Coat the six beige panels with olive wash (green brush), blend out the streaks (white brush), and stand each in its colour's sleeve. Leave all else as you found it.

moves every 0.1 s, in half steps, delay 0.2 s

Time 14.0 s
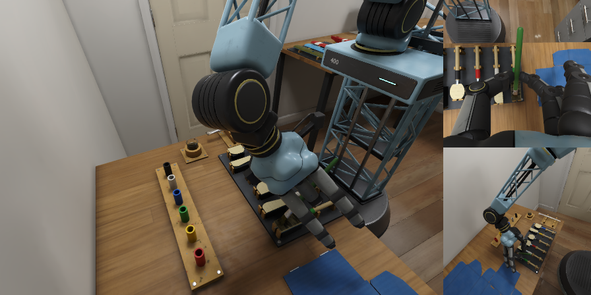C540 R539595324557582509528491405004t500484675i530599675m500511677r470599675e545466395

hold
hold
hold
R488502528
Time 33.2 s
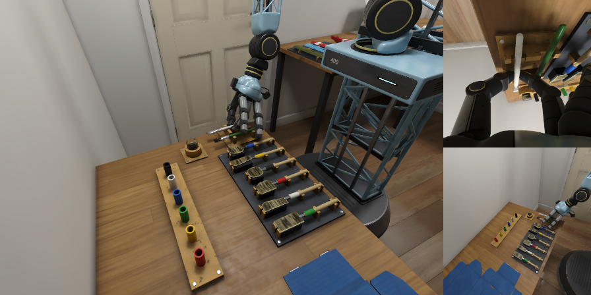C540 R506616420461585464539479410007t500483676i530624657m500513678r470624657e548448479

R500496500i500492506r500492506
R501482498i500492506r500492506
R503468492501500498500i500492505r500492505
R514460465503500491500i500492505r500492505
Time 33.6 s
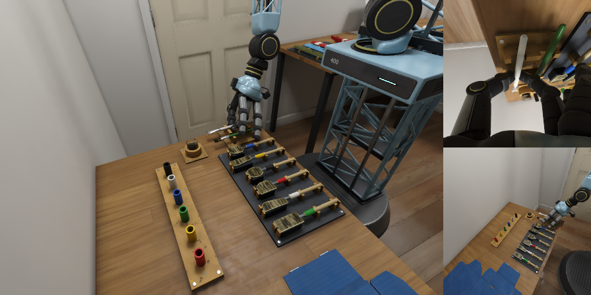C540 R506615420461585464539479410004t500485675i530614665m500512678r470614665e549448479

R526460437506502481500i500492505r500492505e542452434
R532464418508500477500i500492505r500492505e537456417
R535470417508500477500i500492504r500492504e532464412
R532474418508500477500
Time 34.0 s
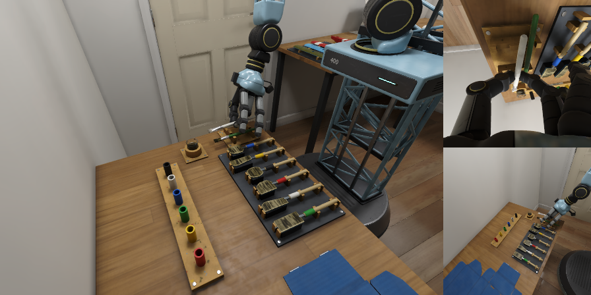C540 R509608414467588466537479409004t500485675i530605671m500512678r470605671e556440472

R531476415508500477500
R531474415508500477500i500497501r500497501
R533474410508500475500
R534472402509500473500e509498437
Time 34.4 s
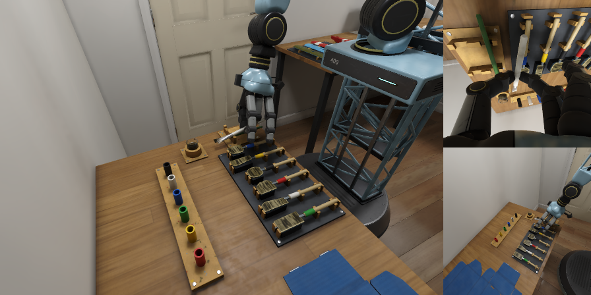C540 R516602396481594471533478408004t500485674i530597675m500512678r470597675e562433453

R533474397510500472500e498506444
R530474398508500471500e489514446
R531478396508500471500e481520445
R530482394508500471500
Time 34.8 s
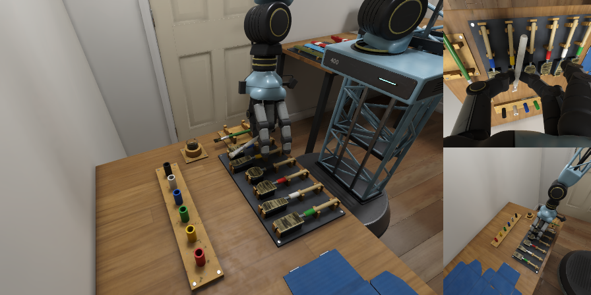C540 R524596376499597477528478407004t500485674i530595676m500512678r470595676e565432439

R530488394510500472500
R528494393509500473500
R528496393507500473500
R527498397508502471500
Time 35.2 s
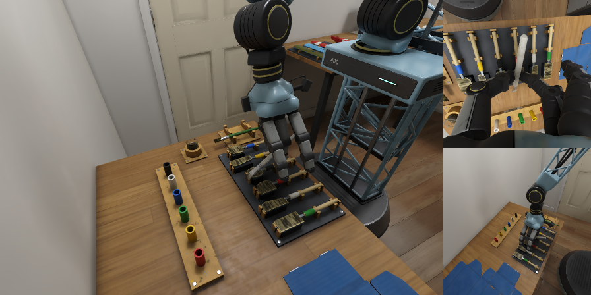C540 R531592354520597484524479405004t500485674i530595676m500512678r470595676e560438426

R523500402507502473500
R521500412506500477500
R515500437503500484500
R508500463501500490500
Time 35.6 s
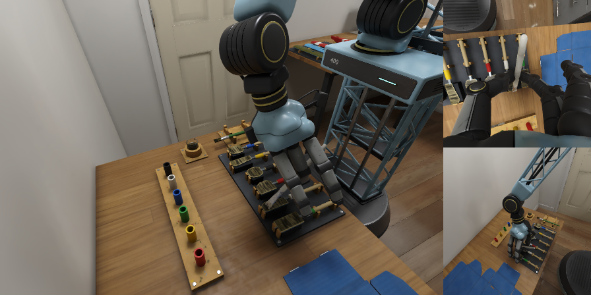C540 R537592332538592490519481404004t500485674i530595676m500512678r470595676e551450413

hold
R501500496
hold
hold
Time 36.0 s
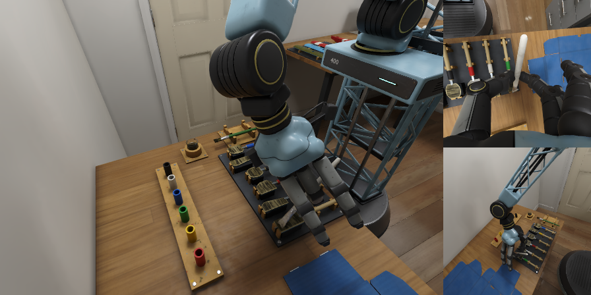C540 R539591322546588492518482403004t500485674i530595676m500512678r470595676e547456406

R504514501498500499500
R509524503496498499500
R521520507
R532506513
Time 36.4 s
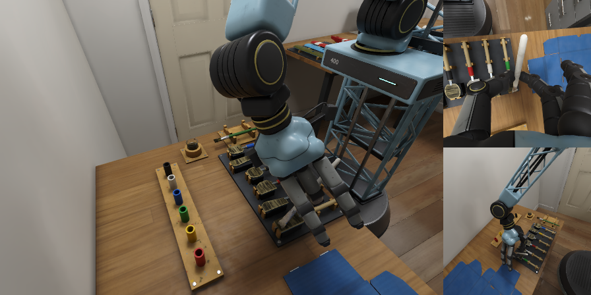C540 R539592322546588491518481403004t500485674i530595676m500512678r470595676e547457407

R537498515
R537498517
R537500517
R535500516
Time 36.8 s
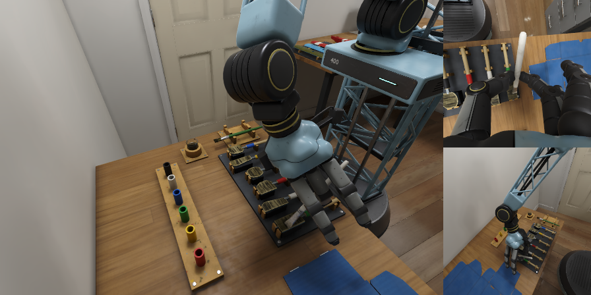C540 R545595324547588490519480404004t500485674i530595676m500512678r470595676e547455408

R520498515
R502498513
R480500502
R467502491
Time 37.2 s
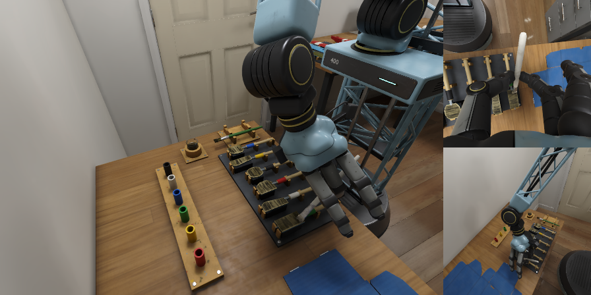C540 R552595328546588490519480404004t500485674i530595676m500512678r470595676e550452410

R463502485
R463500485
R463500485
R465502486
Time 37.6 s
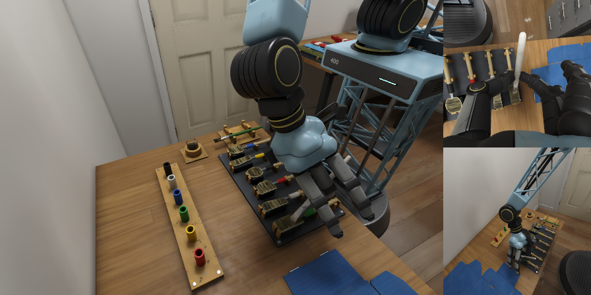C540 R546595327547588491519480404004t500485674i530595676m500512677r470595676e548454409

R476502496
R489500507
R510500514
R528500516
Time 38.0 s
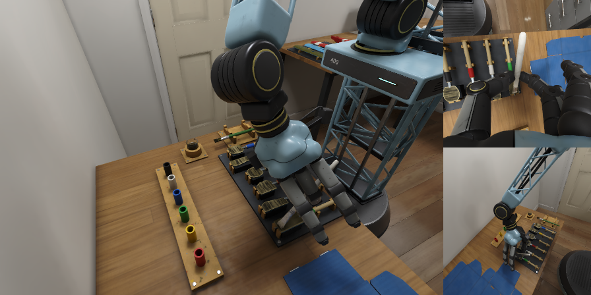C540 R539595324547588491519480404004t500485674i530595676m500512677r470595676e545458408

R538500517
R538498517
R537498515
R535496516
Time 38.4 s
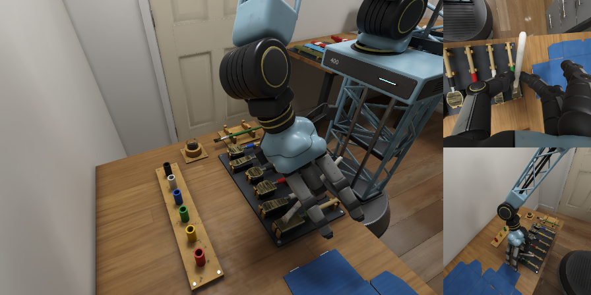C540 R544595327547588490519480404004t500485674i530595676m500512678r470595676e547455410

R519486517
R503478516
R497482509
hold
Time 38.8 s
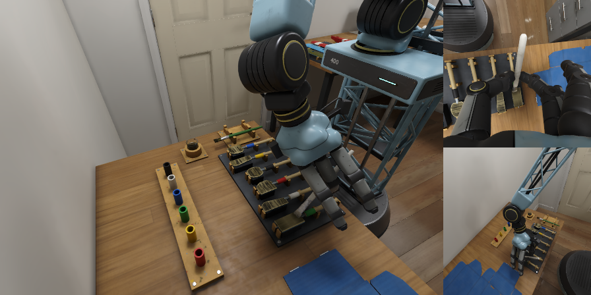C540 R550594331546588490519480404004t500485674i530595676m500512678r470595676e550451412

hold
hold
R489502526
R479506548
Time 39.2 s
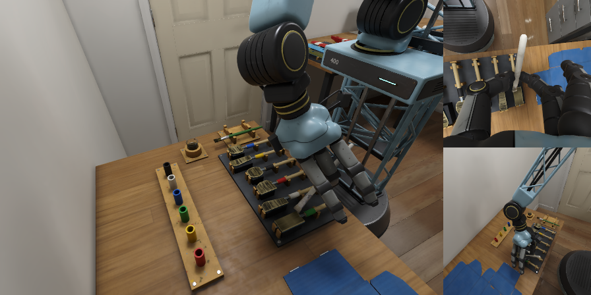C540 R550591332547588490519480404004t500485674i530595676m500512678r470595676e551450413

R478514545500502500500
R485520525
R480516502e491512490
R467506493t500520491m500466481
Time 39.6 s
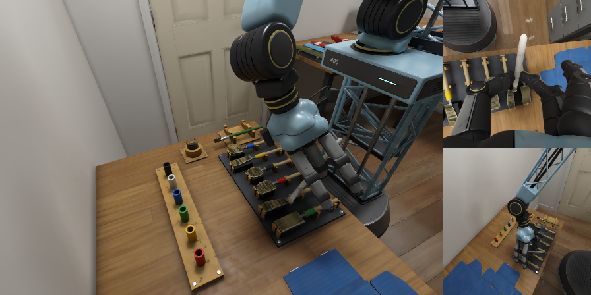C540 R547593339547588490518480404004t500485674i530595676m500512678r470595676e549449417

R460500486
R459502484502500501500
R460502482
R463502483
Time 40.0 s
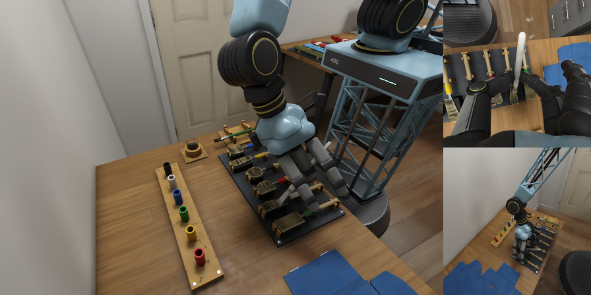C540 R541595338547588490518480404004t500485675i530595676m500512678r470595676e547452416

R475500494
R493500502
R515500511
R530500517
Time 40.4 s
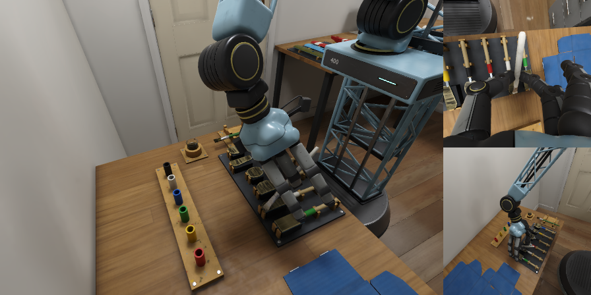C540 R533595335547588491518481404004t500485675i530595676m500512678r470595676e544455414

R540500518
R541498516
R542498514
R538500513
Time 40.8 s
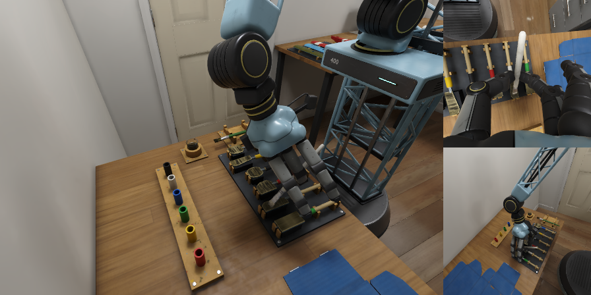C540 R538595338546588491518480404004t500485675i530595676m500512678r470595676e546453416

R524500510
R504500506
R482500498
R465500490
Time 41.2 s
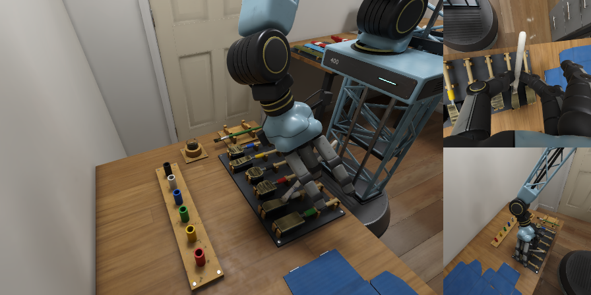C540 R546595341546588491518481404004t500485675i530595676m500512678r470595676e549449417

R458500488
R458502488
R461502485
R463500483
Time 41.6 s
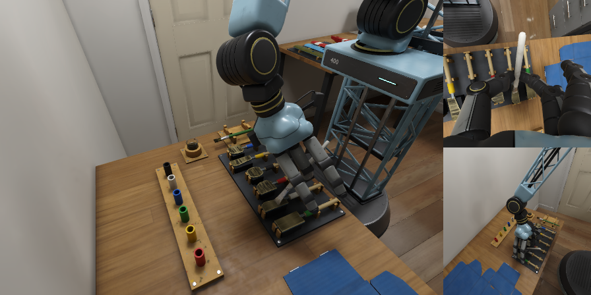C540 R540595339546588491518480404004t500485675i530595676m500512678r470595676e547452417

R475488494
R487478508
R497482509
R499492504
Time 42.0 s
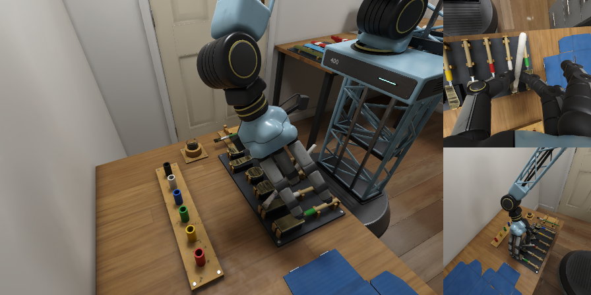C540 R533594337547588491518481404004t500485675i530595676m500512678r470595676e544455415

hold
hold
R501500534
R500504561
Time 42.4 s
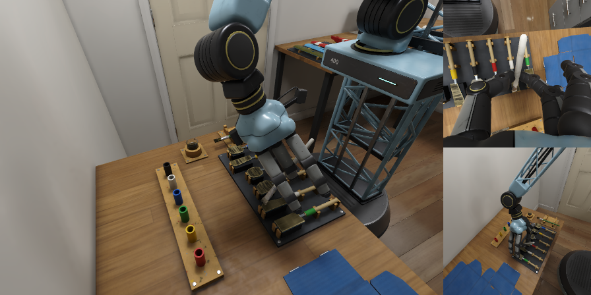C540 R532592338546588491518481404004t500485675i530595676m500512678r470595676e545453417

R499512559498500499500
R504520533
R519518519
R532506517
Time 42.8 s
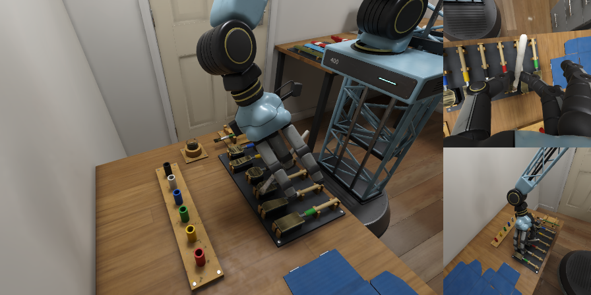C540 R532593347546588490518480404004t500485675i530595676m500512678r470595676e545451422

R540498518
R537498517
R521500518
R501500515
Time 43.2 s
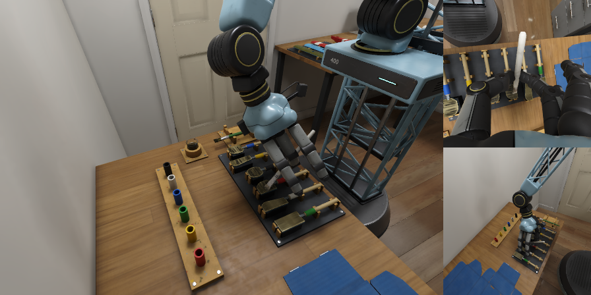C540 R538595351547588490518480404004t500485675i530595676m500512678r470595676e547449424

R478500503
R465500492
R460502482
R465502480
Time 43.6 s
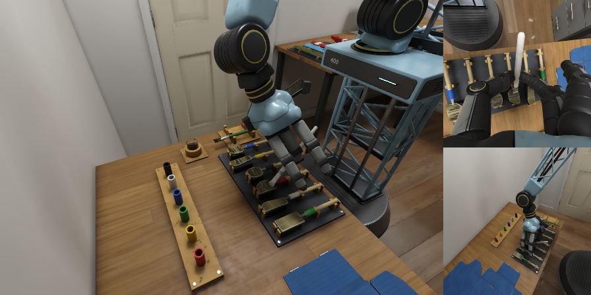C540 R539595354547588490518480404004t500485675i530595676m500512678r470595676e547448425

R476502490
R492500506
R510500520500500500500
R526500528
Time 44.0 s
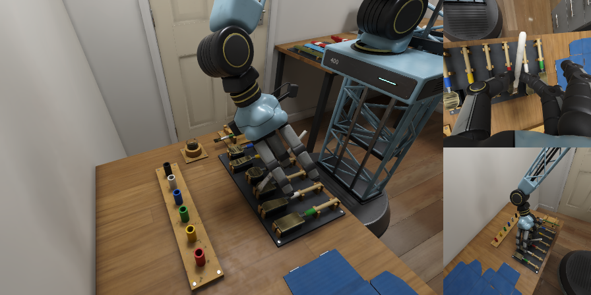C540 R532595350547588491518480404004t500485675i530595676m500512678r470595676e544452424

R538500524
R538496517
R523486514
R502478520
